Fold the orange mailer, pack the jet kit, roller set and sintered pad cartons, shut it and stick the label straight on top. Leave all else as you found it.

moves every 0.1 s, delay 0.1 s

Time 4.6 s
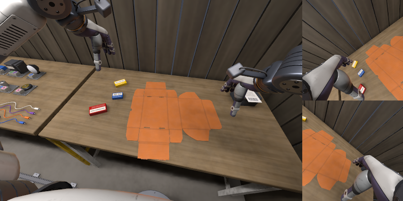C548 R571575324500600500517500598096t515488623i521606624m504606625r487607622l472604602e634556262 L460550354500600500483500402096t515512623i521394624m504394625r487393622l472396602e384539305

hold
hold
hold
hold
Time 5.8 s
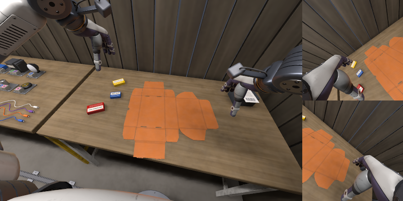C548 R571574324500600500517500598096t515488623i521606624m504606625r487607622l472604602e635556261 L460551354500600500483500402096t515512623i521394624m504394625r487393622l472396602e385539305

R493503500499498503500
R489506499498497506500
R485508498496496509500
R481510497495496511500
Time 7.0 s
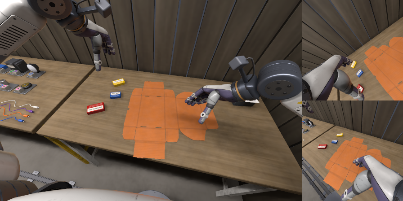C548 R536579317434568468487532594096t515488623i521606624m504606625r487607622l472604602e634566261 L460551354500600500483500402096t515512623i521394624m504394625r487393622l472396602e385539305

R470480502485505536500e498515495
R476475508483508538500e498516494
R484472515481511541500e498517492
R494471523478515541500e498516492
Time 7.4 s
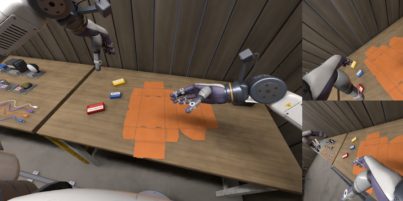C548 R524566320407512467475543587096t515488623i521606624m504606625r487607622l472604602e633573258 L460551354500600500483500402096t515512623i521394624m504394625r487393622l472396602e385539305

R505472532474518541500e498515492
R515476539470520542500e497515492
R525483543466521541500e497514492
R532489544463521541500e497513494
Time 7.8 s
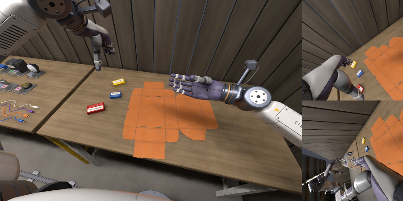C548 R529555335411454497467558575096t515488623i521606624m504606625r487607622l472604602e632578256 L460551354500600500483500402096t515512623i521394624m504394625r487393622l472396602e385539305

R535495542460519542500e497510496
R534502537460516542500
R531506531459513543500e497506501
R526510525459510544500e496506503
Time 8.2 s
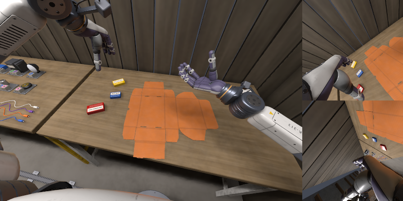C548 R547553356466428561438565543096t515488623i521606624m504606625r487607622l472604602e630583254 L460551354500600500483500402096t515512623i521394624m504394625r487393622l472396602e385539305

R521513520460508543500e495505505
R515516515461507542500
R510522509461507540500
R505527504461507538500
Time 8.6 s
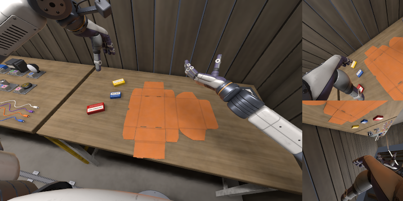C548 R556562364510469595408534521096t515488623i521606624m504606625r487607622l472604602e629585257 L460551354500600500483500402096t515512623i521394624m504394625r487393622l472396602e385539305

R500531498462507535500e493508508
R497535492462507531500e492510507
R495538486461507527500e492509506
R494538481462506523500e492508505
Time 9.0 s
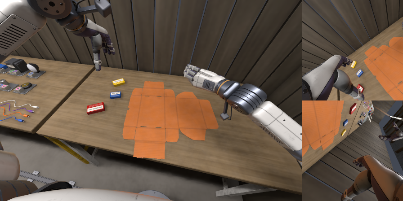C548 R556577362521526594402502521096t515488623i521606624m504606625r487607622l472604602e626587259 L460551354500600500483500402096t515512623i521394624m504394625r487393622l472396602e385539305

R492538476463506520500e492509504
R491537472464505516500e492509504
R491532469465503512500e492508505
R493527468468502509500e493508503
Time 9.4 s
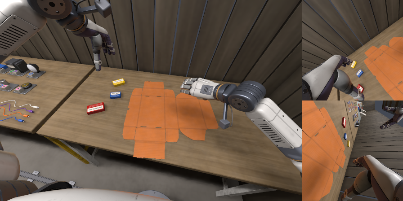C548 R552597348512580559406490533096t515488623i521606624m504606625r487607622l472604602e622592261 L460551354500600500483500402096t515512623i521394624m504394625r487393622l472396602e385539305

R493522468471501508500e493508502
R494518469474500506500e494507502
R496513471477499504500e494506502
R497510474480499503500e495506502
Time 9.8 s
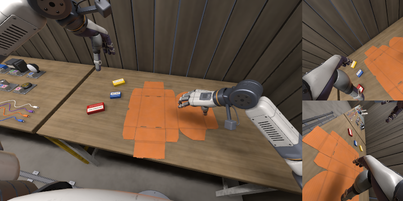C548 R549606333503597523407495536096t515488623i521606624m504606625r487607622l472604602e620596262 L460551354500600500483500402096t515512623i521394624m504394625r487393622l472396602e385539305

R497507478484499502500e496505501
R498505482487499502500e496504501
R499503487490499501500e497503501
R500502491494499501500e498502500
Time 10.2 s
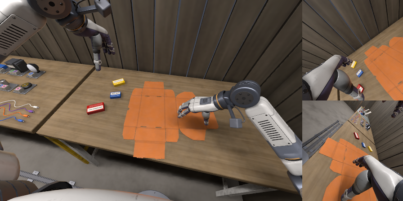C548 R548608324500600503406499535096t515488623i521606624m504606625r487607622l472604602e618597262 L460551354500600500483500402096t515512623i521394624m504394625r487393622l472396602e385539305

R500500496497499500500
R500500498
hold
hold
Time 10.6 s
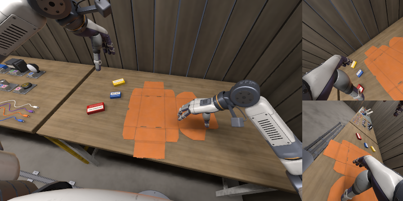C548 R548608323500600500406500534096t515488623i521606624m504606625r487607622l472604602e618597262 L460551354500600500483500402096t515512623i521394624m504394625r487393622l472396602e385539305

R500506501 L499519508500508500500
R500512501 L498539516500516500500
R500514500 L497548520500518500500
R500513500 L497546520500518500500
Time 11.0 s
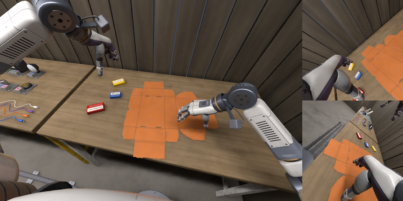C548 R548611323500600500406500534096t515488623i521606624m504606625r487607622l472604602e618598261 L459561358500600500468500405096t515512623i521394624m504394625r487393622l472396602e382544303

R500513500 L498546520500518500500
R500514500 L498545519501518500500
R500514500 L498546520501519499500e498515496
R500514500 L498546519500518499500e501512500
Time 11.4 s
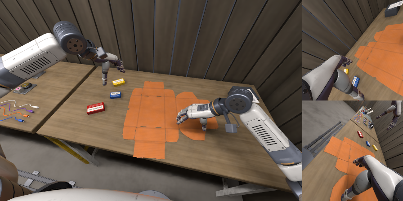C548 R548618323500600500406500534096t515488623i521606624m504606625r487607622l472604602e617601258 L458584368500600500440500420096t515512623i521394624m504394625r487393622l472396602e380554300

R500514500 L498546519500518500500
R500513500 L498545519501518500500
R500513500 L498545520501518500500
R500514500 L498546519500519500500
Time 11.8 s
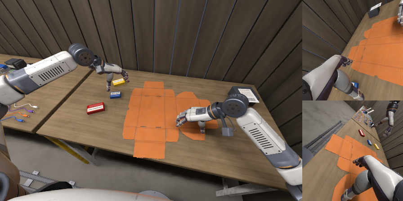C548 R548624323500600500406500534096t515488623i521606624m504606625r487607622l472604602e617602256 L458604377500600500421500439096t515512623i521394624m504394625r487393622l472396602e383560302

R500513500 L498546518500519500500
R500513500 L498547516501518500500
R500514500 L499548510501518500500
R500513500 L499545505501517500500
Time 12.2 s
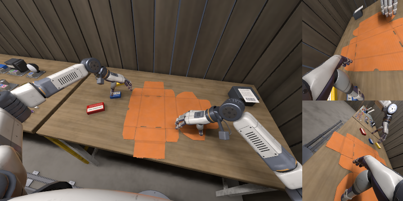C548 R548630323500600500406500534096t515488623i521606624m504606625r487607622l472604602e616604254 L457624383500600500407500463096t515512623i521394624m504394625r487393622l472396602e391570308

L500528502501511500500e511510506
R500502500 L500509500
hold
hold
